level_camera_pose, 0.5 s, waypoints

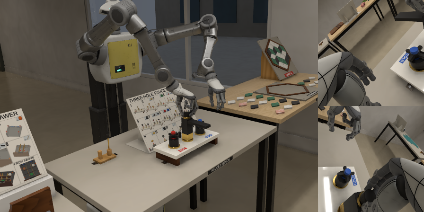R 109 516 1492, 0 100 0, 100 0 1, 20, tips 15 30 134, 25 67 135, 7 66 135, -11 46 60. L 280 545 1677, 0 100 0, -46 0 89, 46, tips 14 -20 134, 26 -82 136, 7 -82 135, -11 -44 71. Base. Camera 717, -2 30 95, 100 6 0
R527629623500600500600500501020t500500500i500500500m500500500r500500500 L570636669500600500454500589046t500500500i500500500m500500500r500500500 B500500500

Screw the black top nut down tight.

R528629623500600500600500501024t499497500i500503500m500503500r500499501 L570636669500600500454500589047t501500500
